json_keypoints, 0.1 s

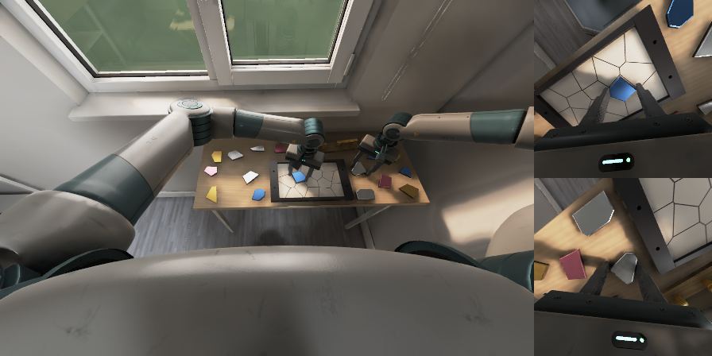R 517 -431 16, 0 0 -100, 64 77 0, 63. L 483 -147 30, 0 0 -100, 40 92 0, 62. Base. Camera 120 -5 699, 47 -1 -88, -2 -100 0
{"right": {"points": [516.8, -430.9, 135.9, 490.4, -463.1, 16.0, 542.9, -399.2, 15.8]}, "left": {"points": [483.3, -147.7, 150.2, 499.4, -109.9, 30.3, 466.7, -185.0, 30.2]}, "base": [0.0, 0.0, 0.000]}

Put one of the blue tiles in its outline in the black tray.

{"right": {"points": [516.9, -431.5, 135.6, 500.5, -452.0, 15.6, 533.9, -411.4, 15.6]}, "left": {"points": [483.2, -147.1, 147.9, 501.2, -105.1, 27.8, 464.6, -189.4, 28.0]}, "base": [0.0, 0.1, 0.000]}
